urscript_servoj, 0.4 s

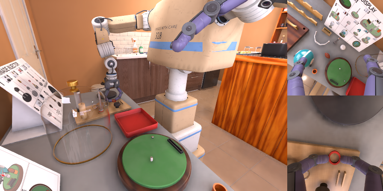R joints 87 23 -126 107 -55 -14 -20, 311 -211 789, 0 0 -100, -98 -18 0, 22, tips 0 -21 129, 0 18 129. L joints 19 112 2 140 -66 2 -87, 345 437 1114, 55 3 -83, 54 -78 33, 126, tips 0 75 146, 0 -74 147. Torso joints 535. Base. Camera 520 516 1139, -46 -80 -39, -87 50 1
servoj([1.5107, 0.4054, -2.1919, 1.8604, -0.9563, -0.2418, -0.3561]) # right
rq_move(210) # right
set_thumb([0.000, -0.021, 0.129]) # right
set_index([0.000, 0.018, 0.129]) # right
servoj([0.3353, 1.9601, 0.0435, 2.4429, -1.1573, 0.0422, -1.5164]) # left
rq_move(0) # left
set_thumb([0.000, 0.075, 0.146]) # left
set_index([0.000, -0.074, 0.147]) # left
set_torso([0.535])
set_base([0.000, 0.000, 0.0000])

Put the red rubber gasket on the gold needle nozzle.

servoj([1.5293, 0.4108, -2.1832, 1.8797, -0.9720, -0.2315, -0.3430]) # right
rq_move(219) # right
set_thumb([0.000, -0.019, 0.129]) # right
set_index([0.000, 0.016, 0.130]) # right
servoj([0.3362, 1.9598, 0.0429, 2.4432, -1.1576, 0.0422, -1.5165]) # left
set_base([0.000, 0.000, 0.0002])
